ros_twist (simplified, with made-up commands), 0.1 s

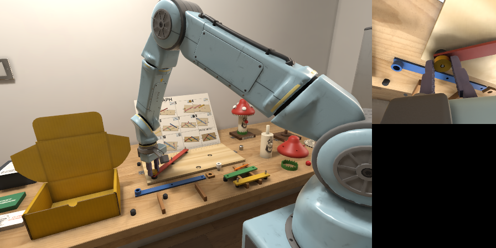R 318 -469 43, 0 0 -100, -79 -61 0, 26. Base. Camera 377 143 403, -30 -91 -29, -94 33 -5

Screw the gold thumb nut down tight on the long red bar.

twist: {linear: {x: 0.004, y: -0.026, z: 0.000}, angular: {x: 0.00, y: 0.02, z: -2.20}}
gripper: {position: 0.019}
cmd_vel: {linear: {x: 0.000, y: 0.000}, angular: {z: 0.00}}
